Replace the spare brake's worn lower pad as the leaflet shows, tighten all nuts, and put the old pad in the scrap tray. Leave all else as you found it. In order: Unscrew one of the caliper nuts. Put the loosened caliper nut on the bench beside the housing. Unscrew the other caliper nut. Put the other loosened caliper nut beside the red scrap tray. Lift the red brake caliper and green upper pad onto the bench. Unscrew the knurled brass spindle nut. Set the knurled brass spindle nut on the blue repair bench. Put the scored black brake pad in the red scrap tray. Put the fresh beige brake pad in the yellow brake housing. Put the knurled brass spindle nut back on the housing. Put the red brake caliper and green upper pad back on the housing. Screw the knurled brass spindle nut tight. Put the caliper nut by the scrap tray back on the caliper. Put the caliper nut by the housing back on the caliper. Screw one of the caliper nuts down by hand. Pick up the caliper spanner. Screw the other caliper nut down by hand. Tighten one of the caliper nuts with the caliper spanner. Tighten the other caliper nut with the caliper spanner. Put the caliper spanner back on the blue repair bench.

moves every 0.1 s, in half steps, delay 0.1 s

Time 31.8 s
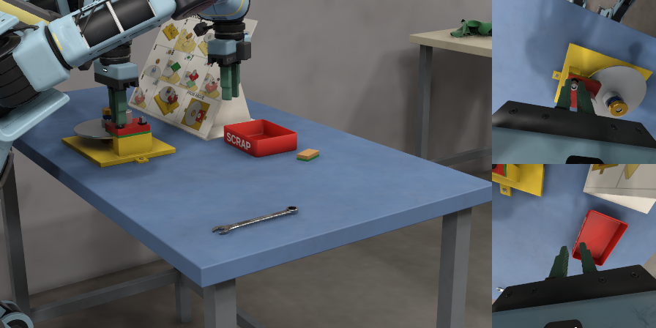C518 R490606683499600500547501588023e473539609 L430616673500600501431499573012e402556744

L502500501501386498500
L502500501501392498500
L502500501500432500500
hold
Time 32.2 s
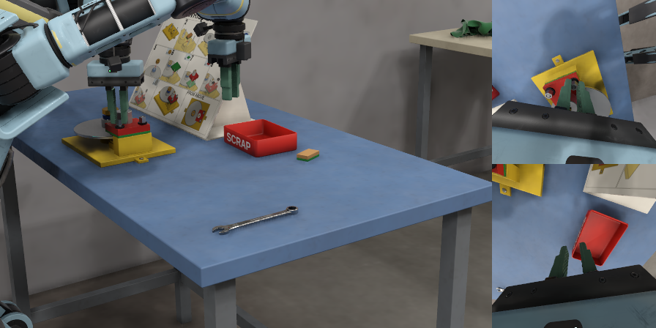C518 R490606683499600500547501588023e473538609 L430616673500600501400500502012e401553743

hold
hold
L502502501500504500515
L502502501500514500510e500492496
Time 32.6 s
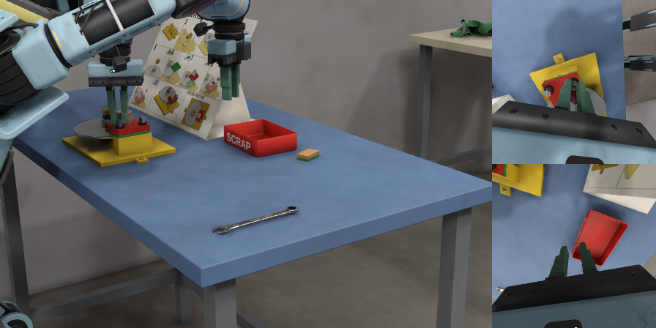C518 R490606683499600500547501588023e473538610 L430616673500600501400500497012e401552743

L500500500500554500500
L498498499500594500500
L499500502500612500500
L500502500500616500500
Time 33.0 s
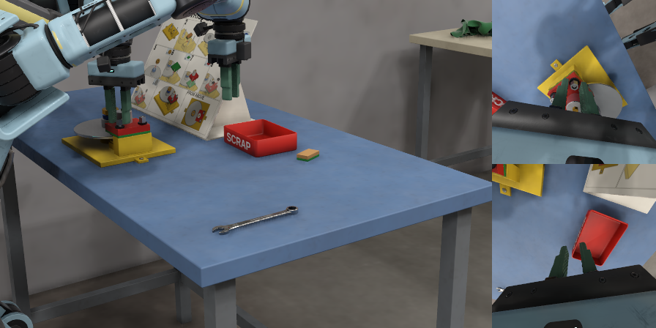C518 R490606683499600500547501588023e473538609 L430616673500600501410500544022e401553743

L500500500500616500500e504512502
L500500500500616500500
L500500500500616500500
L500500500502616501500
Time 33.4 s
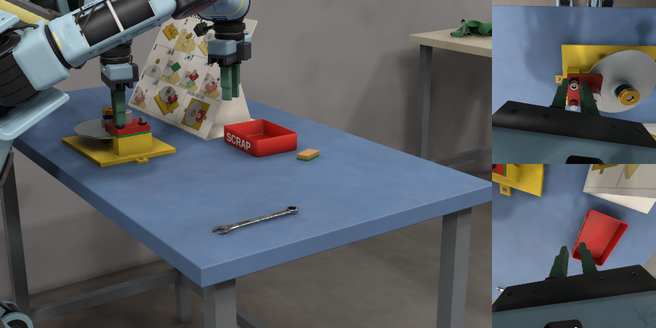C518 R490606683499600500547501588023e473538609 L430616673500600501476499597022e402557744

L500500500502614501500e503512497
L500500500500616500500
L500500500499616502500
L500500500499614502500e501512503
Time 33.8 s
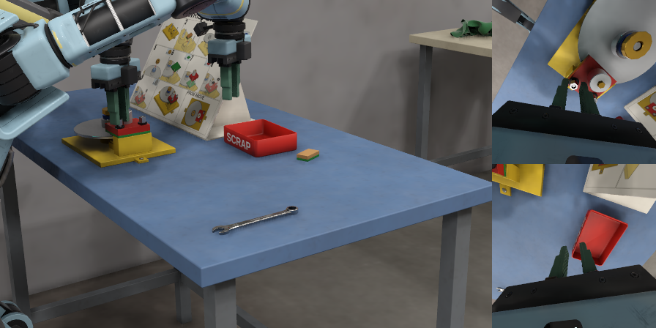C518 R490606683499600500547500588023e473538609 L430616673500600501559499581022e402561744

L500500500500616500500
L500500500500616500500
L500500500500614500500e501504498
L500500500500614500500
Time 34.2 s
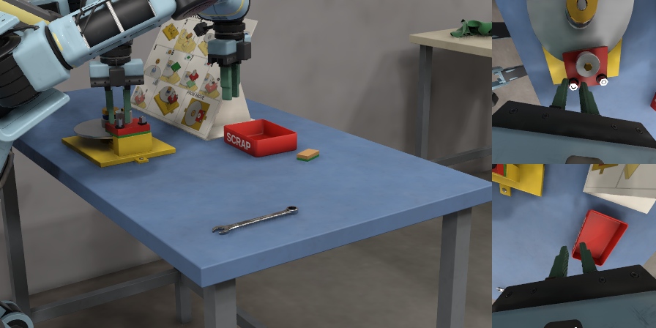C518 R490606683499600500547501588023e473539609 L430616673499600501600500508022e403564744

L500500500500616500500
L500502500500616500500
L500500500500616500500e501504498
L500500500500616500500
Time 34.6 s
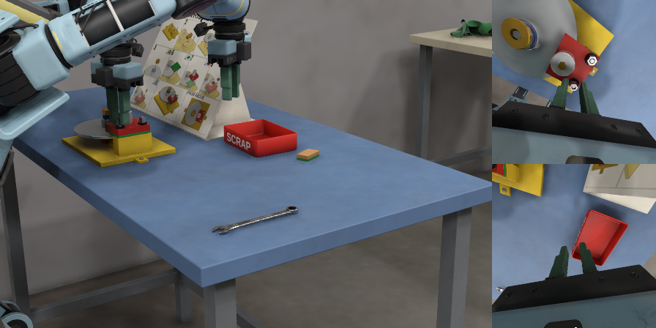C518 R490606683499600500547501588023e473538609 L430616673500600501570501429022e403566744

L500500500500616500500
L500500500500616500500
L500500500500616500500
L500500500500608500500e501500498
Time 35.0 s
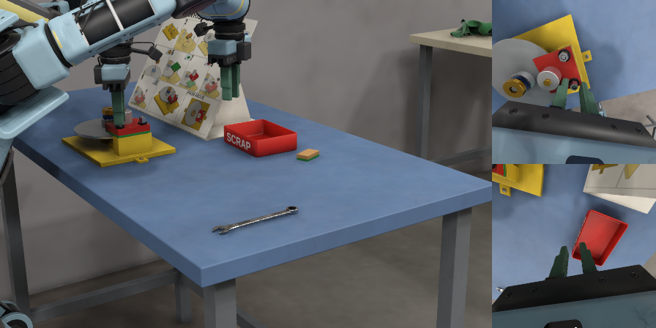C518 R490606683499600500547501588023e473538610 L430616673500600501491501400022e403567744

L500500500500566500500
L500500500500524500500
hold
hold
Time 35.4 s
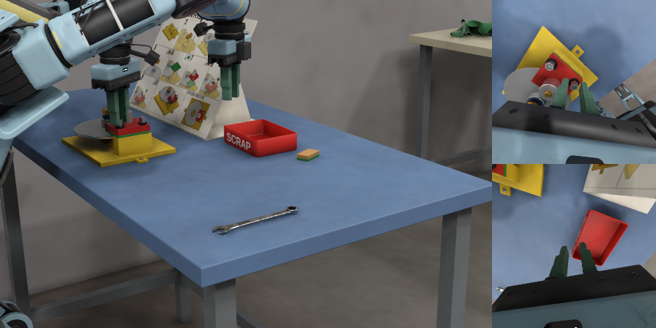C518 R490606683499600500547501588023e473538610 L430616673500600502452501412022e403568744

L500500500500494500478
L500500500500484500500
L500500500500448500500
L500500500500408500500
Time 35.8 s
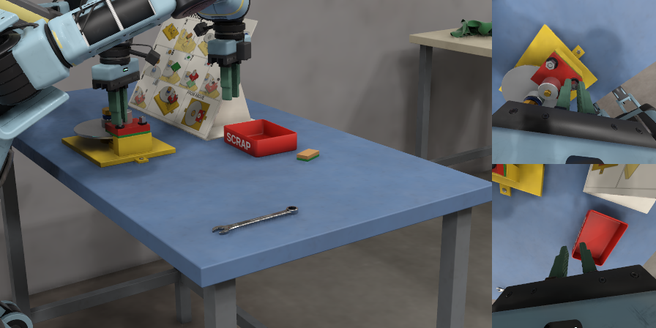C518 R490606683499600500547501588023e473538609 L430616673500600501461501408012e403568744

L500500500500388500500e500492500
L500500500500384500500
L500500500500384500500
L500500500500384500500e499490502
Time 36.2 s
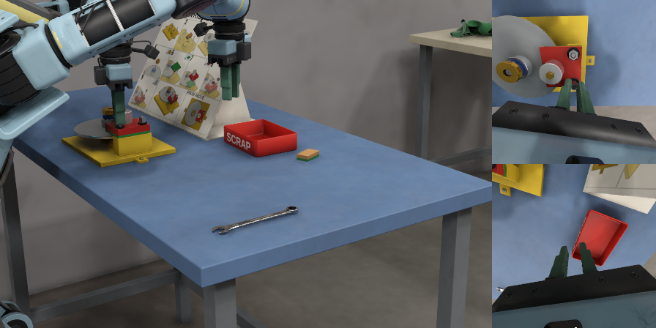C518 R490606683499600500547501588023e473538609 L430616673500600501552501414012e403567744

L500500500500384500500
L500500500501384498500
L500500500501386498500e498486499
L500500500500384500500
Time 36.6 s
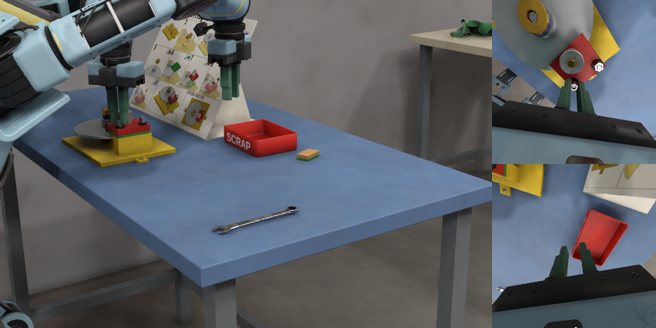C518 R490606683499600500547501588023e473539609 L430616673500600501596500473012e403565744

L500500500500384500500
L500500500500384500500e499486497
L502500501500384500500
L502500501500386500500
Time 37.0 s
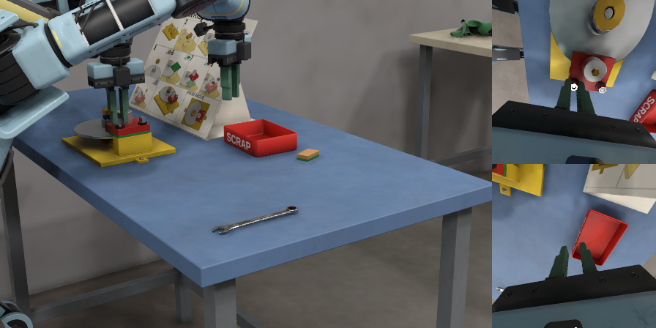C518 R490606683500600500547500588023e473538609 L430616673500600501583500556012e402562744

L502500501501386498500e500484496
L502500501501384498500
L502500501500384500500
L502500501500384500500e499484497
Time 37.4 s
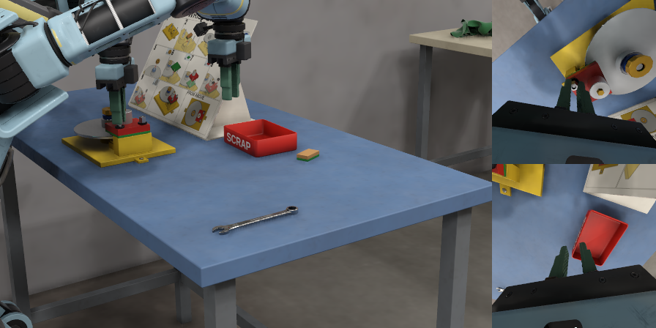C518 R490606683499600500547501588023e473538610 L430616673500600501501499600012e402559744

L502500501501382498500
L502500501501384498500
L502500501501384498500e497480497
L502500501501384498500
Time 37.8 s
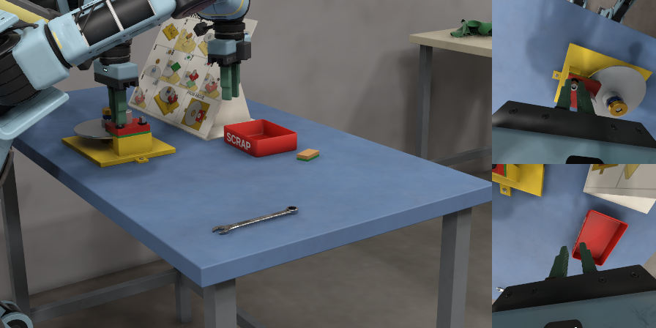C518 R490606683499600500547501588023e473538609 L430616673500600501432500573012e402556744

L502500501501384498500
L502500501500392500500e497480497
L502500501500432500500
hold
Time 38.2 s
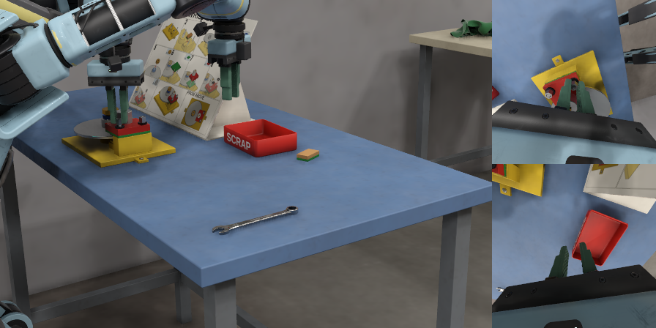C518 R490606683500600500547500588023e473538609 L430616673500600501400500501012e401552743

hold
hold
L501500503503504499515
L501500503500514500510
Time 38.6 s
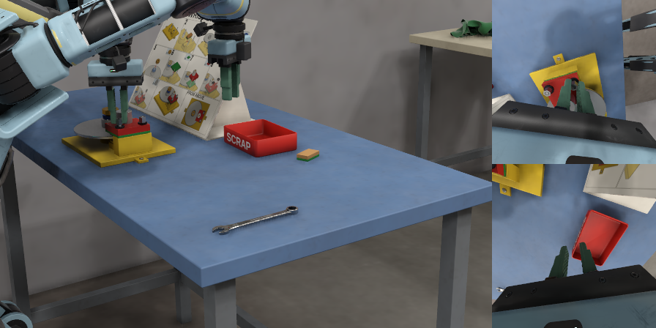C518 R490606683499600500547501588023e473538610 L430616673500600502400500498019e401551743

L500500500500554500500
L500500500500594500500
L499500497500612500500
L500500500500614500500e504516502
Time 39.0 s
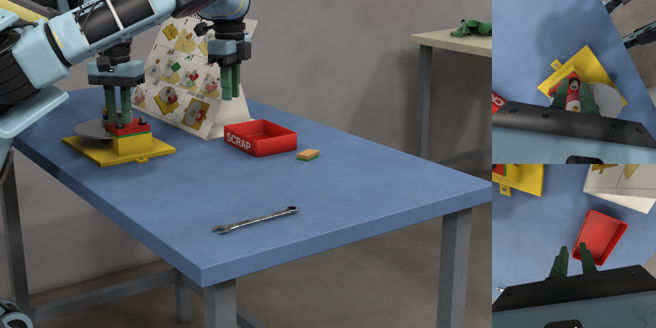C518 R490606683499600500547501588023e473538610 L430616673501600501410500544022e401554743

L500500500500616500500
L500500500502616501500
L500500500502616501500e503512499
L500500500499614502500
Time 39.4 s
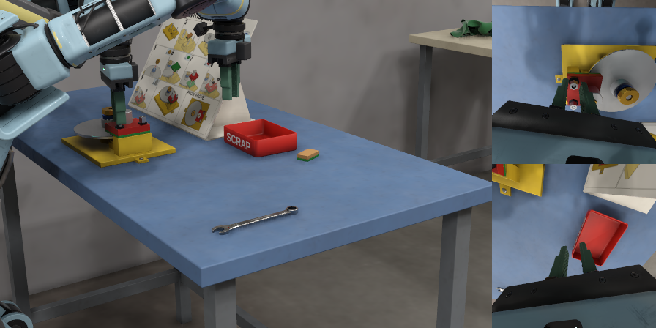C518 R490606683499600500547501588023e473538609 L430616673501600501476499597022e402558744

L500500500499616502500
L500502500500616500500e501514503
L500500500500616500500
L500500500502616501500
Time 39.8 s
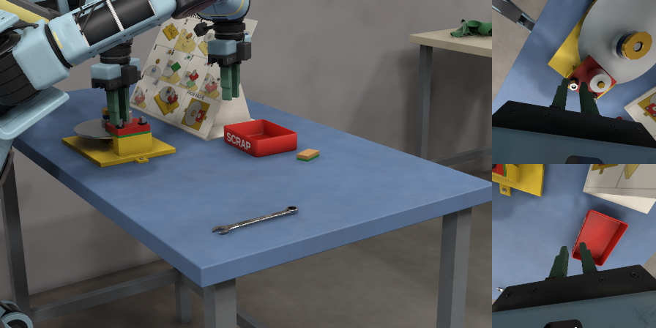C518 R490606683499600500547501588023e473538609 L430616673500600501558499581022e402561744

L500500500500616500500e501506498
L500500500500616500500
L500500500500614500500
L500502500500616500500
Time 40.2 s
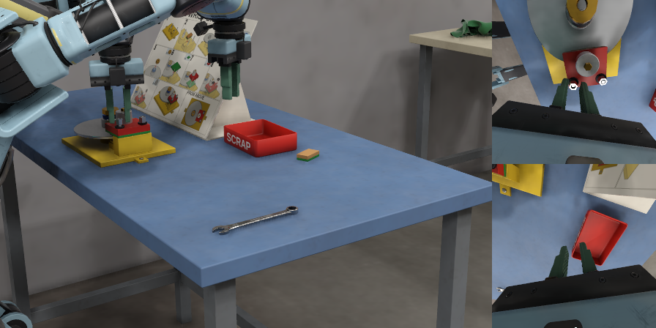C518 R490606683499600500547500588023e473537610 L430616673500600501600500509022e402563744

L500500500500616500500
L500500500500616500500
L500500500502616501500e503504499
L500500500500616500500
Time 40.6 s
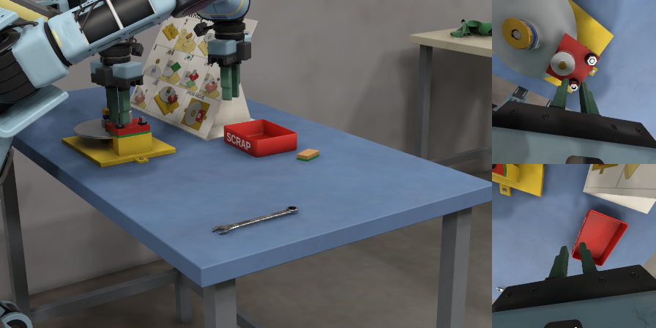C518 R490606683500600500547500588023e473538610 L430616673500600501563501422022e403566744

L500500500500616500500
L500498500500616500500e500504500
L500500500500616500500
L500500500500608500500
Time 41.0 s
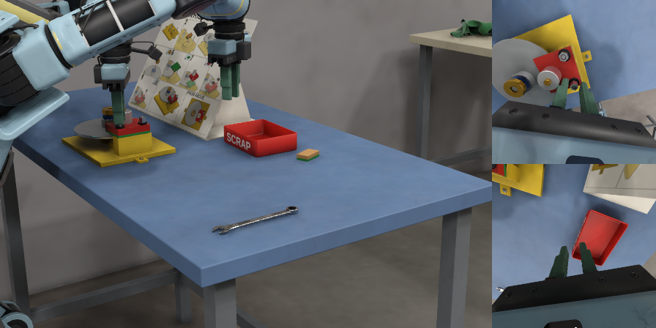C518 R490606683499600500547501588023e473538609 L430616673500600502492502400022e403567744

L500502500500568500500
L500500500500524500500
hold
hold
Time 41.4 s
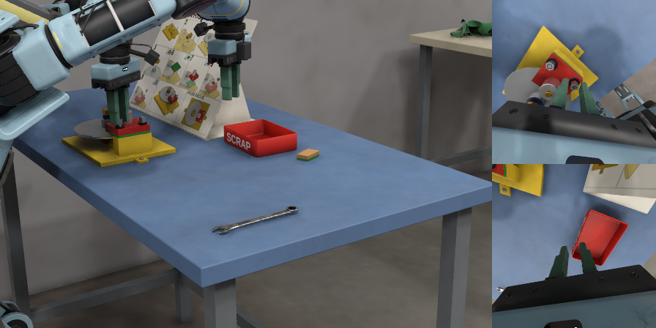C518 R490606683499600500547501588023e473538609 L430616673500600502452501412022e403569744

L500500500500498500478
hold
hold
hold
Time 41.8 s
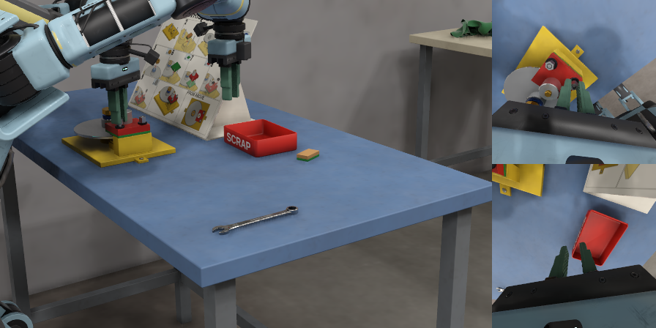C518 R490606683499600500547501588023e473538609 L430616673500600501453501412012e403569744

L502500501500492500500
L502500501500452500500e500492500
L502500501500410500500
L502500501500390500500
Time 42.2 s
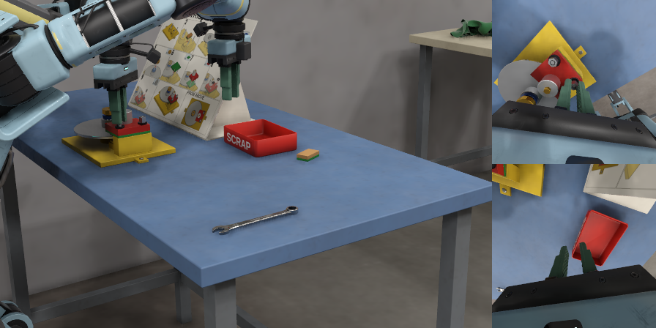C518 R490606683499600500547501588023e473539609 L430616673500600501485501401012e403568744

L502500501500384500500e498486499
L502500501500382500500
L502500501500382500500
L502500501500382500500
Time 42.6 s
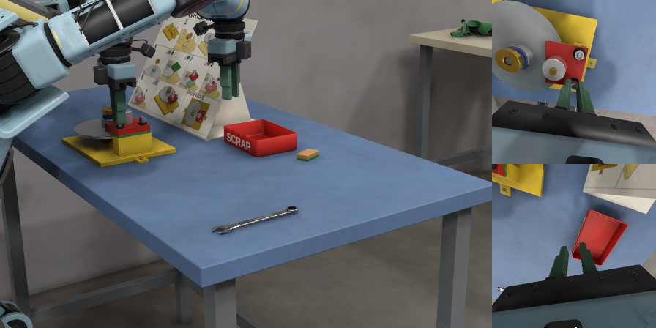C518 R490606683499600500547501588023e473538610 L430616673500600501566501424012e403566744

L502500501501384498500e499490502
L502500501501384498500
L502500501500384500500e499482497
L502500501500384500500
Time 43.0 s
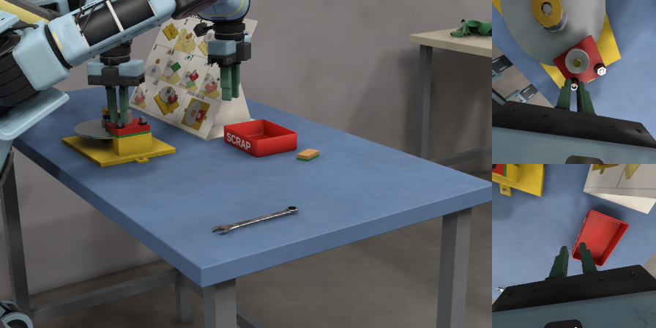C518 R490606683499600500547501588023e473538609 L430616673500600501600500491012e403565744

L502500501500386500500
L502500501500386500500
L502500501501384498500e499482497
L502500501501384498500
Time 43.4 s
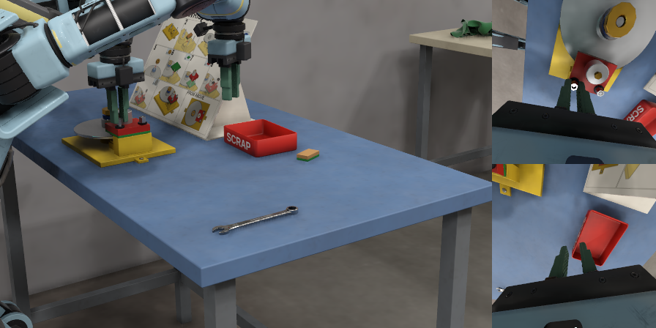C518 R490606683499600500547501588023e473538610 L430616673500600501572500569012e402562744

L502500501500384500500
L502500501500384500500e498484499
L502498501501384498500
L502498501501384498500
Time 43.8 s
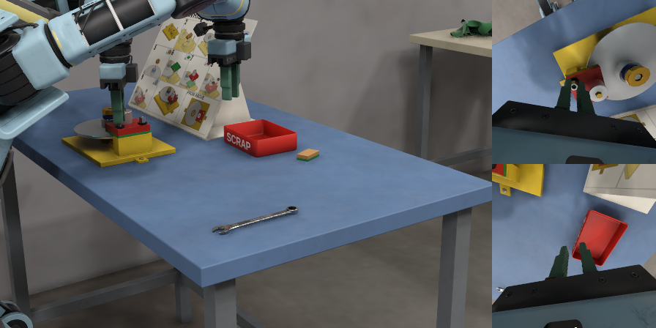C518 R490606683499600500547501588023e473538610 L430616673500600501494499600012e402559744

L502496501500386500500e499482497
L502496501500384500500
L502494501501392498500
L500496500501432498500
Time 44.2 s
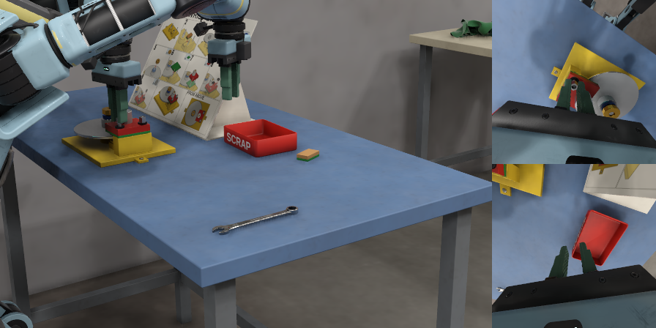C518 R490606683499600500547501588023e473538609 L430615673500600501415500553012e401555744

L500500500500476500500e498490499
hold
hold
L500482500
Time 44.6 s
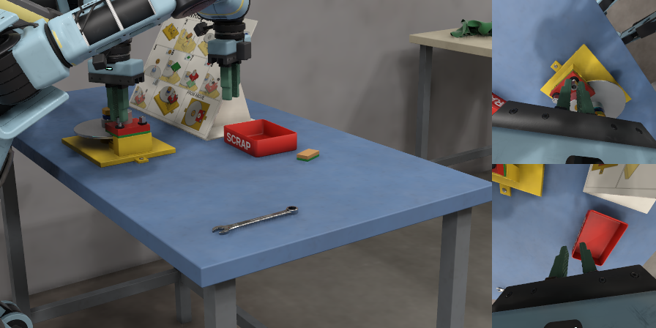C518 R490606683499600500547501588023e473538609 L430615673500600501410500544012e401553743

L498464505500504500500
L486458531500526500500
R496500500 L474466560502552501500
R480500500 L466478583500564500500
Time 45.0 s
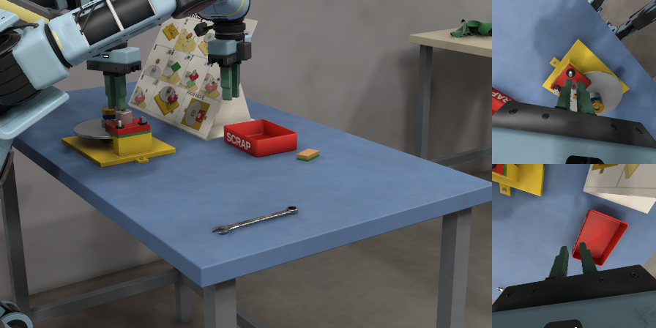C518 R490606683499600500547500588023e473538610 L428608677501600501417500556012e399551746

R460500498 L462492592500568500500
R430498495 L458500595501568503500
R407498494 L459502593501568503500e426514570
R394498493e485470495 L459500593502570501500e418516569
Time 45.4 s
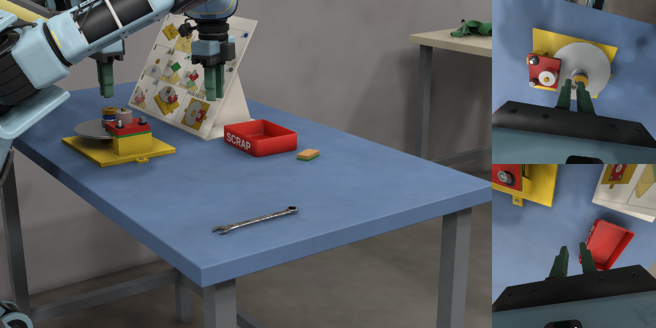C518 R476606682500600500547500588023e472535607 L418606699500600500460500592012e381555767

R390500491e485470500 L459500593502570501500e415524563
R391498494e494488504 L461506594502568501500e410526557
R398502494e498498510 L459518593502568501500e406530550
R415502494 L461530588502568501500
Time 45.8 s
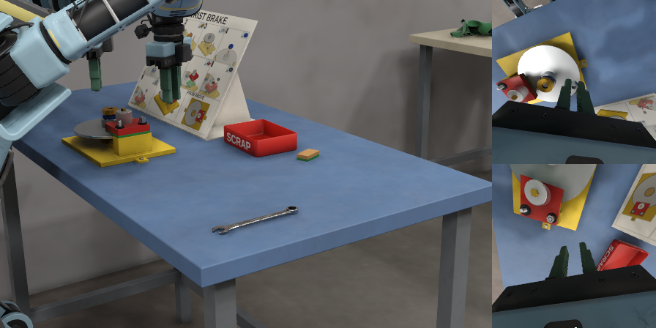C518 R455606681500600500547500588023e470531607 L410607717501600501504499600012e366559777

R432504496 L467544581502568501500
R453510497 L472564564502568501500
R472512499 L481576544502564501500
L490574524502556501500
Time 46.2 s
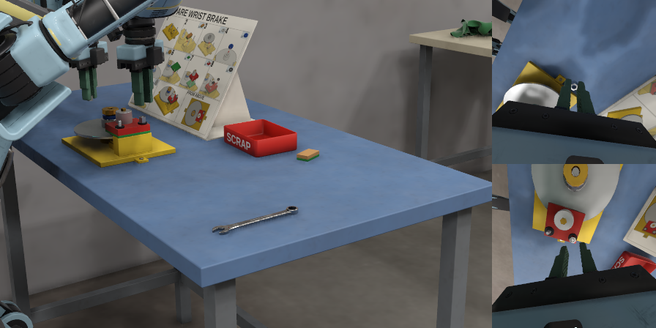C518 R442607679500600500547500588023e468529611 L403618733500600501552499585012e347568784

R498502499 L497564512502544501500
L498556504500526500500e493520501
L500546500
L500534500
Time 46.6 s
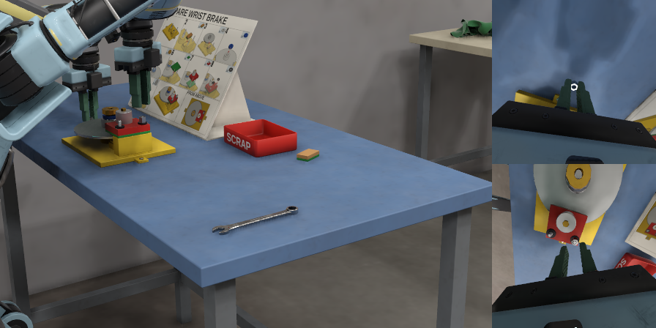C518 R441608679500600500547501588023e468529611 L402632735500600501573499568012e344575785

L500522500
L500512500
hold
hold
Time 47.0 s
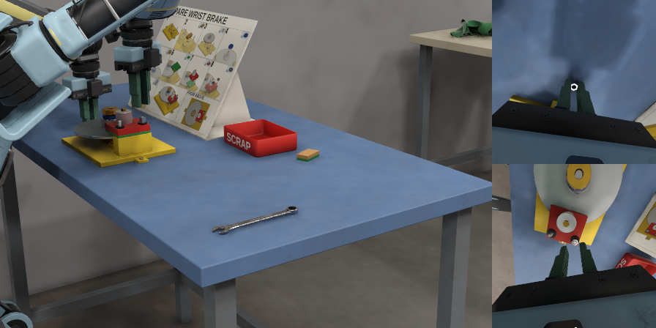C518 R441608679500600500547501588023e468529611 L402635735500600501573499568012e343577784

R500512500 L501506498500500500540
R499524502 L501506498500500500540
R501532503503498499500 L500504500500500500540
R501534503 L500500500500500500540
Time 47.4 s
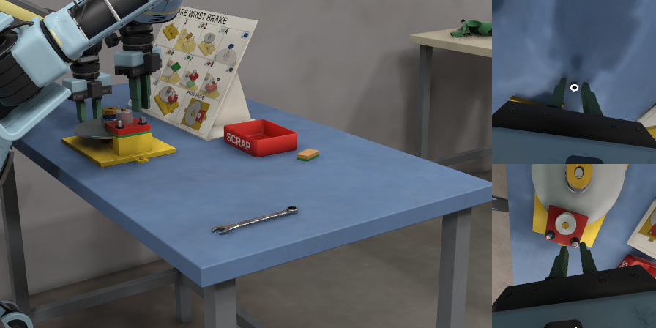C518 R441611680500600500547500588023e468530612 L402636735500600501573499568036e343577784

R500528500 L500498500500500500540
R500518500 L500498500500500500537
L500492500
L500486500
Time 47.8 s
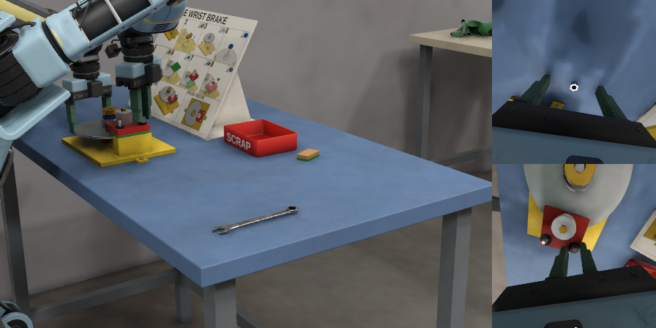C518 R441617680500600501546499589023e469533614 L402636735500600501573499568093e343577784

R500500500 L500474500
L500462500
L500436500500508500500
L503414499500514500500
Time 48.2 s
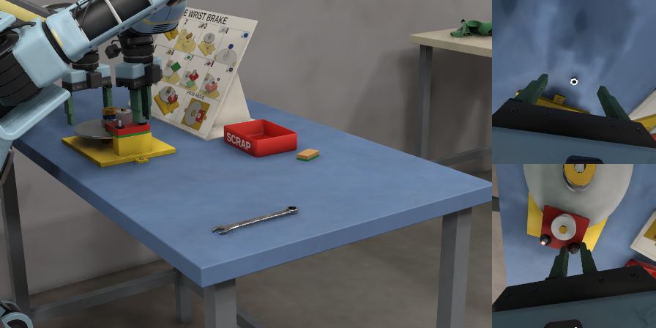C518 R441617680500600501546499589023e469533614 L402629735500600501574499568095e343575785

L504406495500516500500e510452498
L506414492501518503500e517454496
R500500500 L510434482501516503500e530464491
L516460474500510500500
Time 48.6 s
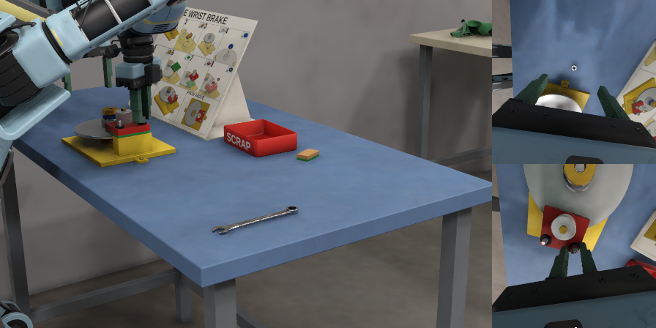C518 R441617680500600501546499589023e469533614 L403610734500600501582499558095e345566784

L515482476500506500500
L512494481500506500500
L507500490
hold
